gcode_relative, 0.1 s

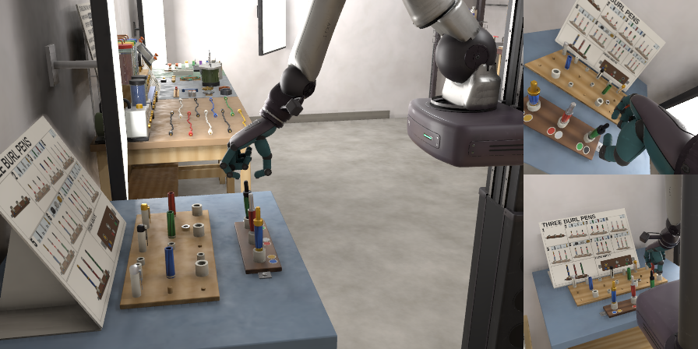R 505 -35 120, 1 6 -100, 100 8 2, 17, tips 17 24 107, 17 69 108, 7 44 74, -10 41 64, -21 39 59. Base. Camera 542 1093 514, -6 -95 -32, -100 7 -1

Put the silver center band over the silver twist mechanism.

G91 G1 X16.5 Y1.5 Z-3.7 A0.0 B0.0 C0.0 S16.8
M100 (ring) -0.5 -1.0 -0.5
